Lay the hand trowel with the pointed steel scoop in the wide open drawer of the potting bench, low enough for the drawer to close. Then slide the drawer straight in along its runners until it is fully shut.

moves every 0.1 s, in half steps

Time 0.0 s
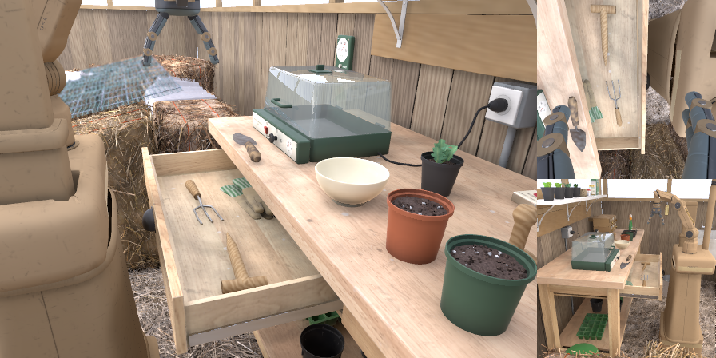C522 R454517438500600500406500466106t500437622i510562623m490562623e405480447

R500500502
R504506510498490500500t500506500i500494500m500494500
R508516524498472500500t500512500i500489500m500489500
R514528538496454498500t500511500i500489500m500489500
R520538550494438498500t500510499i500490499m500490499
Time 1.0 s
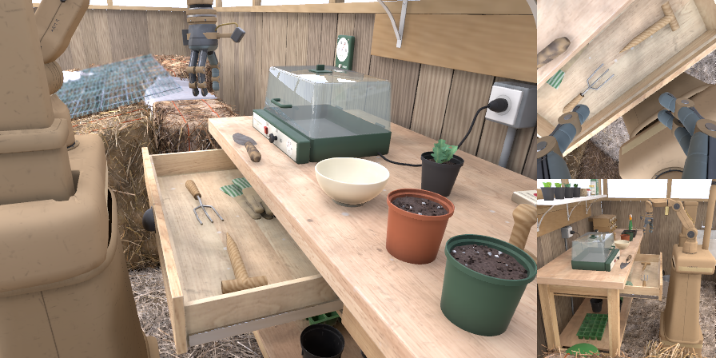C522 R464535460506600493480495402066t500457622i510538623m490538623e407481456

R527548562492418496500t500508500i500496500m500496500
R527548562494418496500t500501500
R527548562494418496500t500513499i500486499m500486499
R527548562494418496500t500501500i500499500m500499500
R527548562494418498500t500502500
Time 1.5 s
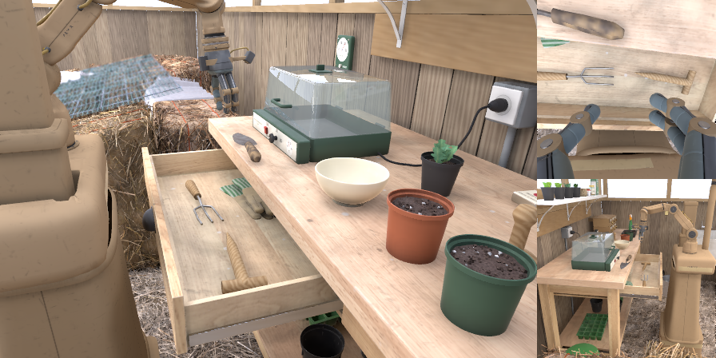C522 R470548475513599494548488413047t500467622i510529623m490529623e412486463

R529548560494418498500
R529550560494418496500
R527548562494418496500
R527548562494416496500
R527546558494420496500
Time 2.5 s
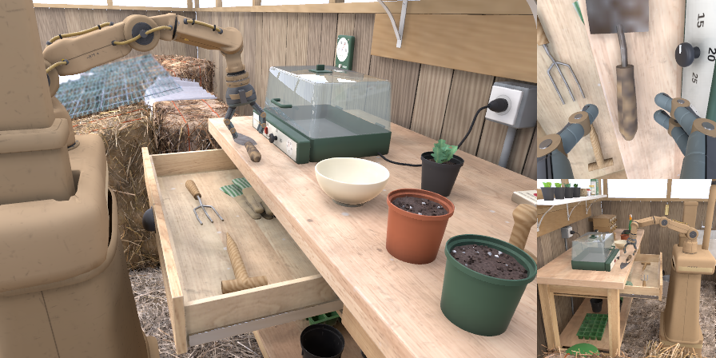C522 R483570502518598504595481523054t500465622i510534623m490534623e425508476

hold
R500498502
hold
R500504502t500503500i500497500m500497500
R502518502t500509500i500495500m500495500
R506532502t500510500
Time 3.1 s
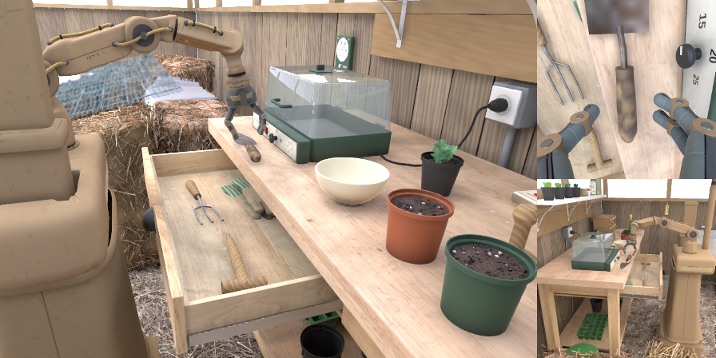C522 R483571502519598504595481523049t500468622i510532623m490532623e425510476

R510542500t500505500i500495500m500495500
R508544500500502500500t500504500i500495500m500495500
R506538502i500495500m500495500
R506528502t500506498
R504514500t500515495i500489497m500489497
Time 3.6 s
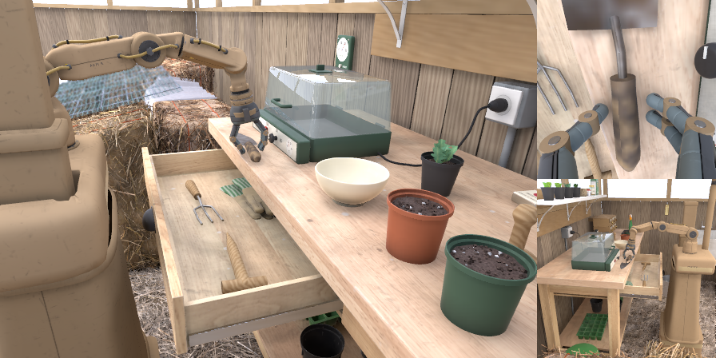C522 R485581502518598504596481522036t500475622i510526623m490526623e427518477

Rt500499500i500499500m500499500
R500502502
Rt500491502
Rt500492502
Rt500496502i500499500m500499500
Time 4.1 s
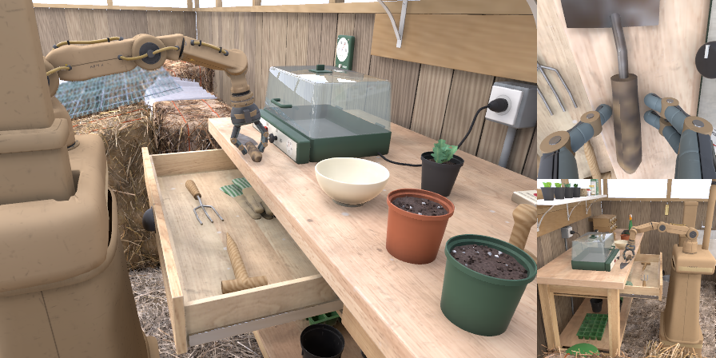C522 R486582502519598504596481522030t500479621i510524623m490524623e428518477

R498504502t500504502i500493500m500493500
R498506502t500509501i500488500m500488500
R500508504t500505499i500495499m500495499
Rt500516493i500488495m500488495
Rt500526485i500480490m500479490
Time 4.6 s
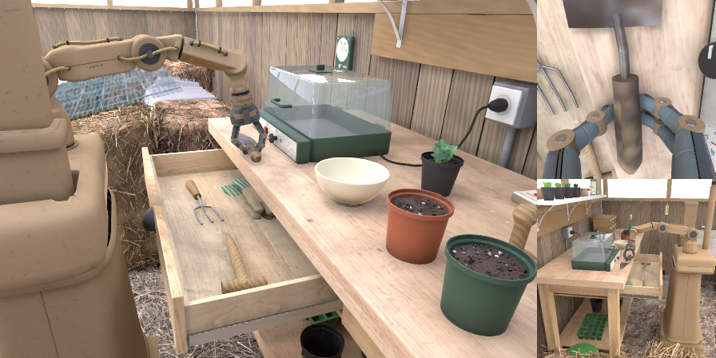C522 R485582502518598504596481522019t500483621i510517623m490518623e428519477

Rt500529482i500476488m500475488
R502504502t500529483i500476489m500474488
hold
Rt500528484i500475489
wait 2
R496480498
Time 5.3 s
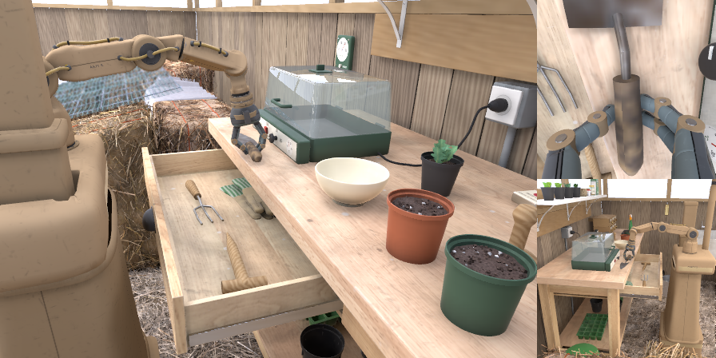C522 R485583502518598504596481522017t500485620i510516622m490517622e428519477

R488458488500498500500
R476454458500492502500
R461464426498488502500
R455482404498484504500
R455498394498482504500
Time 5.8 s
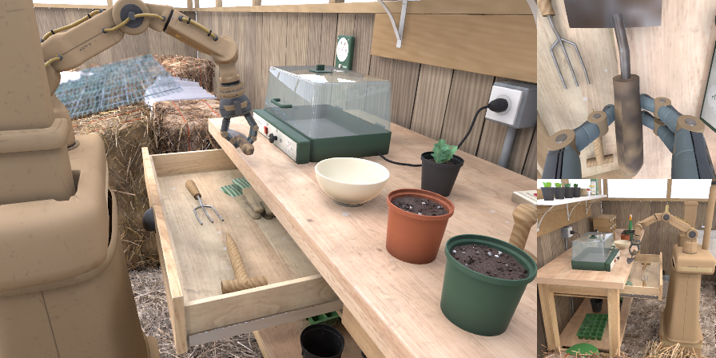C522 R478574487516598506594483530017t500485620i510516622m490517622e422498468

R457506390496482504500
R457508390496482506500
R457508390496482506500
R457508392496482504500
R459508398496482504500
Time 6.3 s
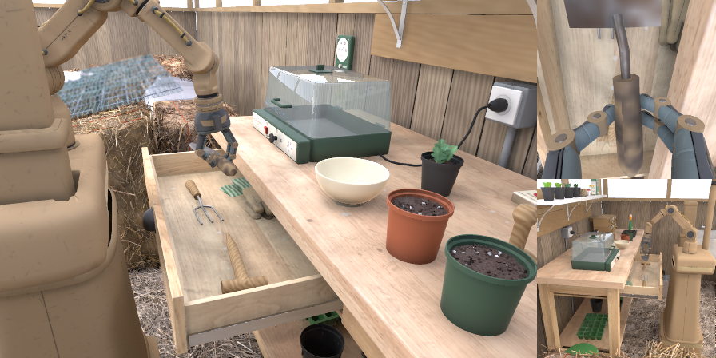C522 R467576457512599507588486546017t500485620i510516622m490517622e417488453

R463506408496484506500
R471504430496488504500
R482504454498492502500
R492502478498496502500
R496500494498498502500
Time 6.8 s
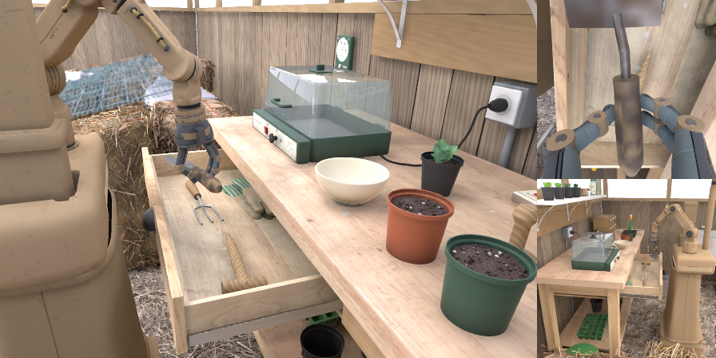C522 R460578440509599507583489555017t500485620i510516622m490517622e415487445

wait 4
R500498502
Rt500527485i500475488
hold
hold
R500520502
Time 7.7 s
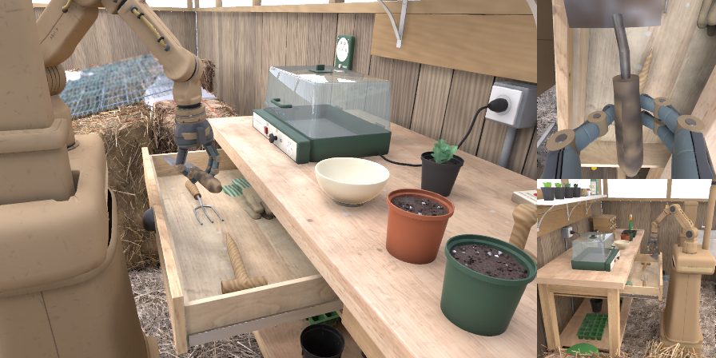C522 R460578440508599506583490555017t500485620i510516622m490517622e415487445

R500544502
R500566502
R498584502
R498596502
R500600502
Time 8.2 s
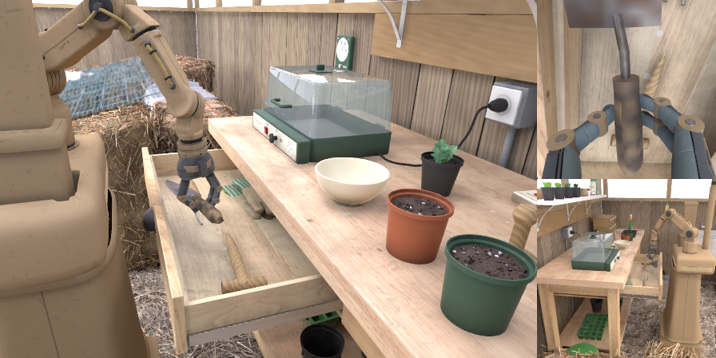C522 R460598440508599506583490555017t500485620i510516622m490517622e424498443

R500596502
R498588502
R498568502
R500546500
R500530500
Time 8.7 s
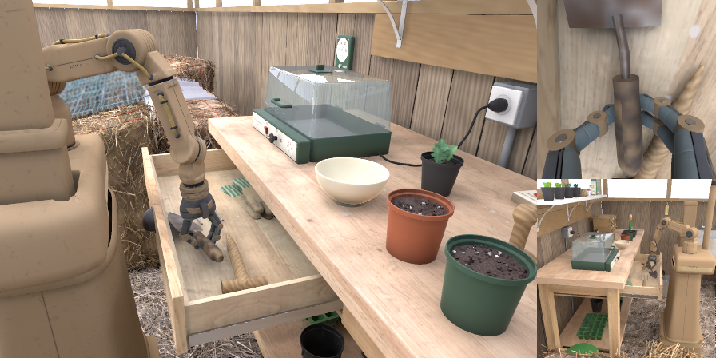C522 R460619440508599506583490555017t500485620i510516622m490517622e432515442

R500520502
R500510502
hold
hold
R500502502t500515494i500486495m500486495
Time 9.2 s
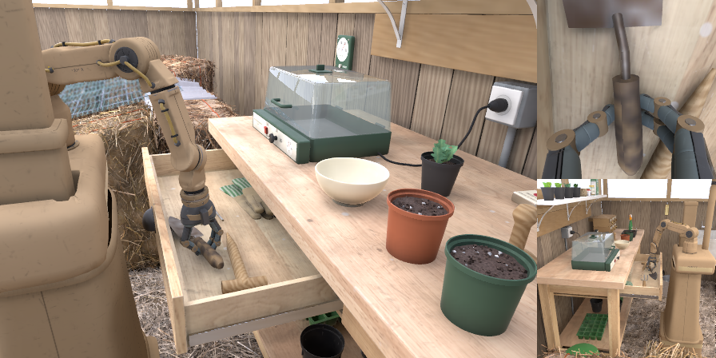C522 R460622440508599506583489555017t500485620i510516622m490517622e432518441

Rt500501500i500499500m500499500
Rt500499500i500501500m500501500
Rt500499500i500502500m500502500
Rt500499500i500502500m500502500
R500498502t500498500i500502500m500502500
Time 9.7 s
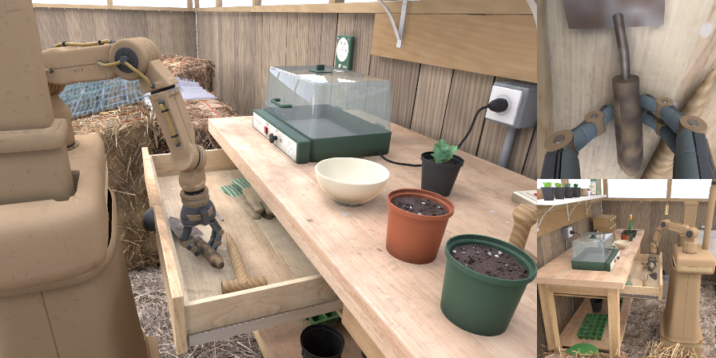C522 R460622440508599506583489555022t500482621i510519623m490520623e432518442

R500496502t500491501i500507500m500507500
R498490502t500491501i500507500
R496470500i500506500
R496448498
R498422500498494498500
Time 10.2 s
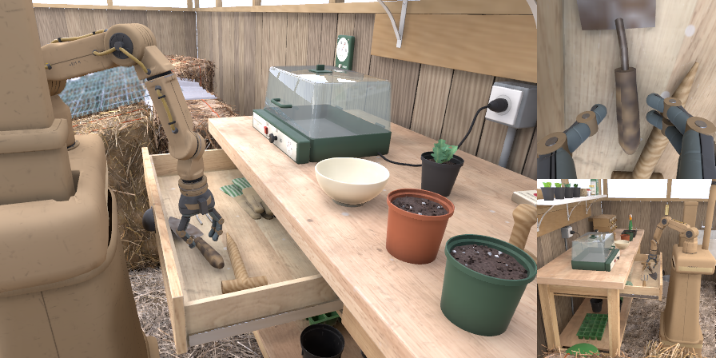C522 R460614440509599506582489556038t500473622i510526623m490526623e431512442

R498400504496488498500i500501500
R498390516494482496500
R496396534494476494500
R491430570494476496500
R487464602494476496500
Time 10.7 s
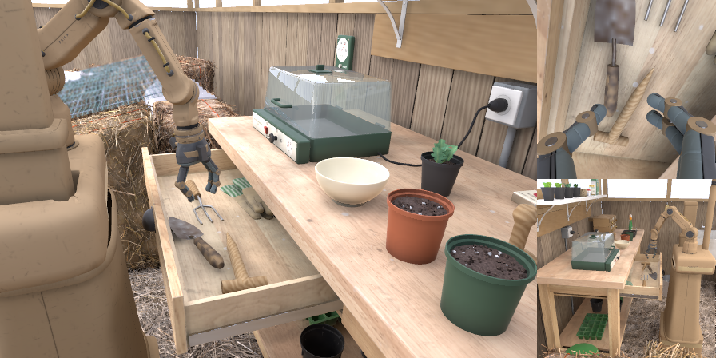C522 R458589451513599502570489571039t500473622i510526623m490526623e420491449

R483486618494478496500
R479498622496478496500
R471502620496478496500
R461500616496478494500
R445500610498478496500
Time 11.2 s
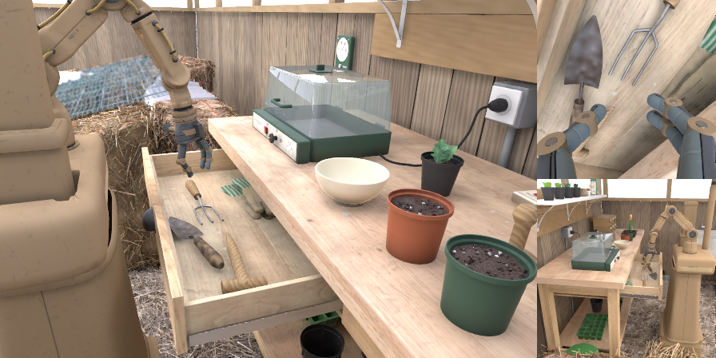C522 R450588482518598499553491584039t500473622i510526623m490526623e414489468

R429502605498478496500
R417502593496480496500
R407502581496480496500
R399504571498480498500
R393504561498482498500
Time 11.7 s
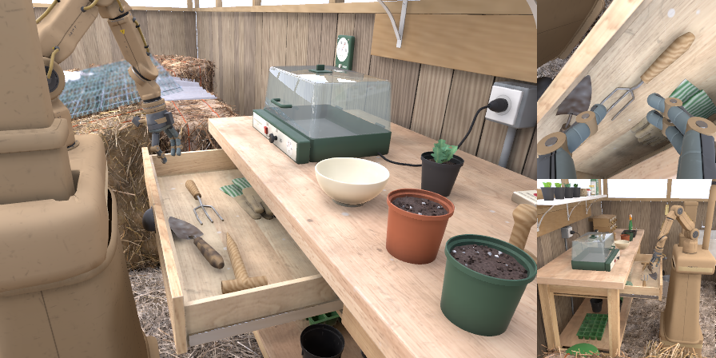C522 R426588504523597499536493593039t500473622i510526623m490526623e400487482

R388502555496482498500
R388504553496482498500
R390512551496482498500
R396526545496480498500
R428562525496478498500
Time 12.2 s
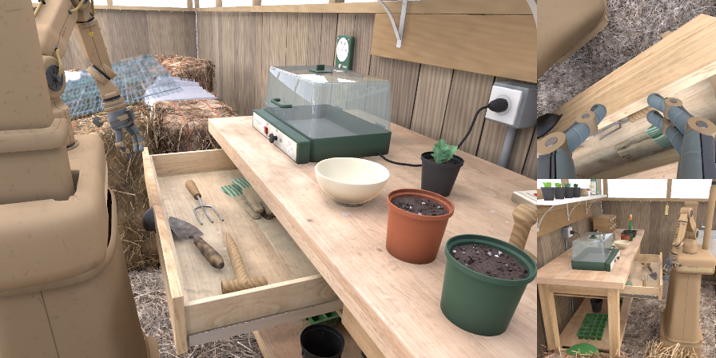C522 R398592517528596499519496598039t500473622i510526623m490526623e381489492

R466598504494476496500
R492608494494476496500
R504598490496480498500
R518566496498486500500
R530534506498492500500
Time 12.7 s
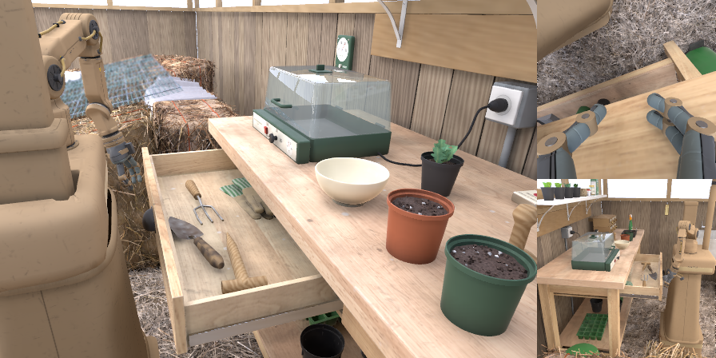C522 R398616515531595500501500600039t500473622i510526623m490526623e379509505

R544514514500494494500
R556504520502494488500
R572500525502494482500
R586500529502492478500m500504501
R590500529504492474500m500506501
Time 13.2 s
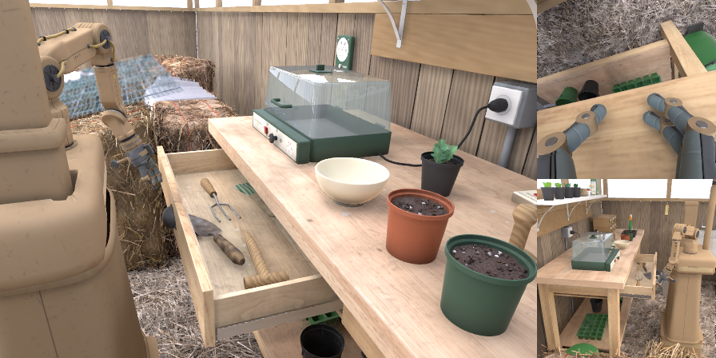C522 R414617521544590503492500600037t500473622i510526623m490523622e387514506

R588498529504492474500m500507502
R584498531504490474500m500507502
R584498531504490474500m500508502
R586498531504490474500m500509502
R588498531506490476500m500511502
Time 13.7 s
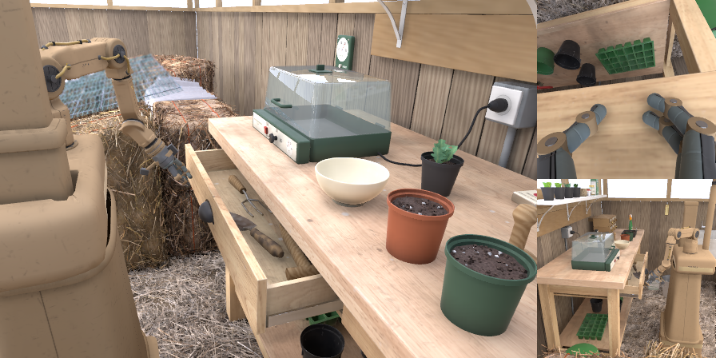C522 R436618529563577511482501598037t500473622i510526623m490522622e395523506

R586498531508492476500
R586498531508492476500m500513502
R586498531508490476500m500513503
R586498531508490476500m500514503
R586498533508490476500m500515503
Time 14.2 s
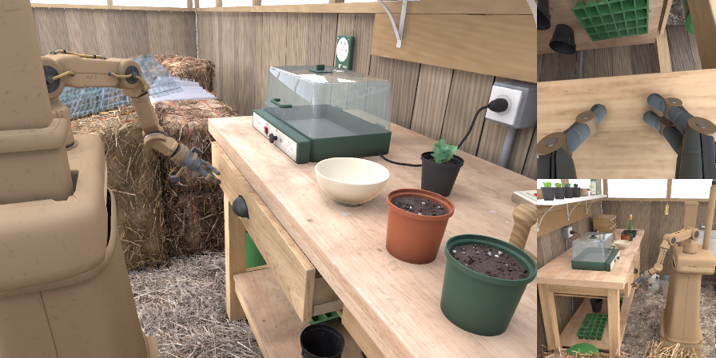C522 R458618536576561522472500596037t500473622i510526623m490523622e403534503

R584498533508490478500m500516502
R572498527506492482500
R554496522504494486500m500517502
R530496514502498492500
R514496508502500496500m500515502
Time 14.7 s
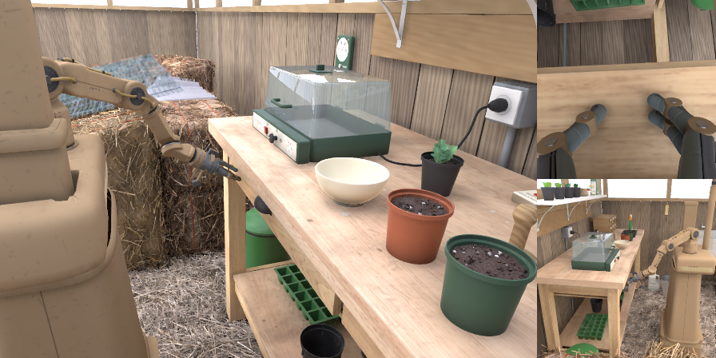C522 R471618541581551529466500594040t500473622i510526623m490528623e407546498

R506498506m500513502
Rm500512502
hold
R510498506
R516498508m500511502
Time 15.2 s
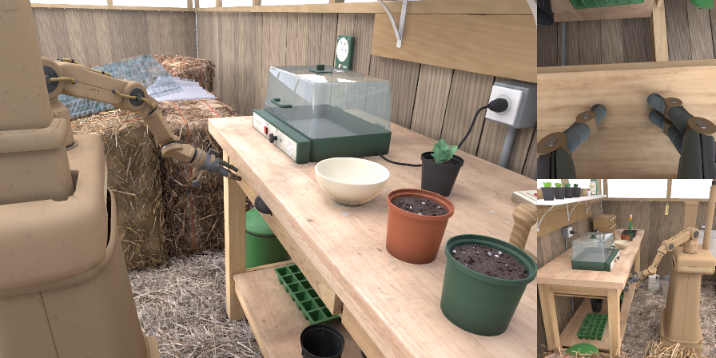C522 R471618541581550530465500594040t500473622i510526623m490528623e407547498

R518498508m500511502
R518498510m500510502
R518498510
R502502502500500500500m500510502
R502500500500502500500
